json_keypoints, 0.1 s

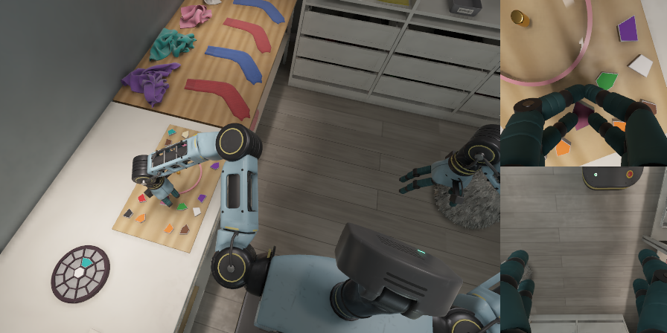R 412 -212 1091, 0 0 -100, 0 100 0, 112, tips 19 -66 131, 19 66 131, -19 66 131, -19 -66 131. L 273 553 861, 10 -5 -99, -44 -90 0, 0, tips 19 6 128, 19 -5 128, -19 -14 130, -19 13 130. Base. Camera -54 178 1791, 49 12 -86, 28 -96 2
{"right": {"points": [412.1, -212.5, 1210.6, 411.9, -278.3, 1090.6, 411.9, -146.6, 1090.7], "thumb": [18.6, -65.8, 131.2], "index": [18.6, 65.7, 131.2], "middle": [-18.6, 65.7, 131.2], "ring": [-18.6, -65.7, 131.2]}, "left": {"points": [260.8, 559.5, 980.3, 268.5, 544.2, 861.1, 277.3, 562.1, 861.1], "thumb": [18.6, 6.1, 128.4], "index": [18.6, -4.9, 127.8], "middle": [-18.6, -14.0, 130.1], "ring": [-18.6, 12.9, 130.0]}, "base": [0.0, 0.0, 0.000]}

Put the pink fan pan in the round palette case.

{"right": {"points": [412.0, -212.4, 1210.6, 411.9, -278.2, 1090.6, 411.8, -146.5, 1090.7]}, "left": {"points": [195.8, 608.3, 979.9, 201.6, 593.6, 860.5, 211.3, 611.1, 860.5], "thumb": [18.6, -4.9, 122.4], "index": [18.6, 12.1, 117.8], "middle": [-18.6, 9.0, 118.1], "ring": [-18.6, -10.1, 118.0]}}
